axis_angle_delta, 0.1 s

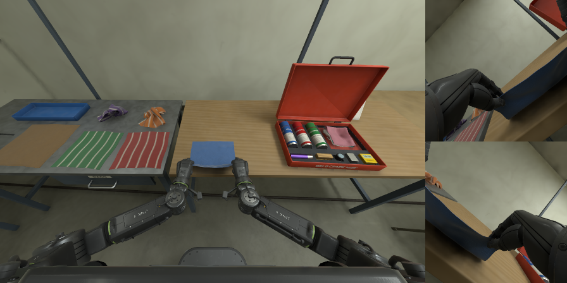R 491 -98 68, 71 5 -70, 70 6 71, 0, tips 13 29 106, 18 41 105, 2 42 108, -11 38 103, -23 40 92. L 488 100 67, 71 -6 -70, -70 6 -71, 0, tips 14 -30 105, 20 -42 105, 4 -41 107, -10 -38 102, -24 -40 92. Base. Head 0 49. Camera 130 0 636, 66 0 -75, 0 -100 0

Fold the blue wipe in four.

right position: 2.2 0.0 1.5; rotation: -0.06 1.00 0.00 9.1; thumb: 0.1 1.9 -0.6; index: -0.1 -0.8 -0.3; middle: 0.1 -0.8 -0.4; ring: 0.0 0.0 0.0; little: 0.0 0.0 0.0
left position: 2.2 -0.1 1.5; rotation: 0.05 1.00 0.00 9.1; thumb: 0.0 -1.6 -0.5; index: -0.3 0.9 -0.4; middle: 0.0 0.6 -0.3; ring: 0.0 0.1 0.0; little: 0.0 0.0 0.0
base: 0.0 0.0 0.0
head: 0.1 -0.1
